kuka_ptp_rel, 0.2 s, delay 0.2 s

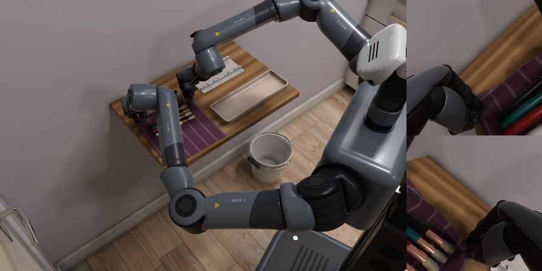R joints 101 50 -100 86 -106 65 -97, 632 -84 889, -3 1 -100, 94 -33 -4, 0, tips 16 38 124, 24 50 125, 6 47 124, -14 43 56. L joints 61 40 -50 84 57 -67 24, 706 89 888, -3 2 -100, -89 45 3, 0, tips 15 -38 123, 24 -52 125, 6 -52 124, -13 -41 62. Torso joints 558. Base. Camera 61 722 1887, 34 -53 -78, -85 -52 -1

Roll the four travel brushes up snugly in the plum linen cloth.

R: GRIP(0.1)
L: PTP_REL {A1 0.78, A2 -1.01, A3 0.10, A4 -2.26, A5 1.99, A6 0.97, A7 -4.22}
L: GRIP(34.1)
L: SET_thumb({thumb_x 0.9, thumb_y -0.8, thumb_z -0.3})
L: SET_index({index_x 0.0, index_y 0.0, index_z -0.9})
L: SET_middle({middle_x 0.0, middle_y -1.0, middle_z -0.8})
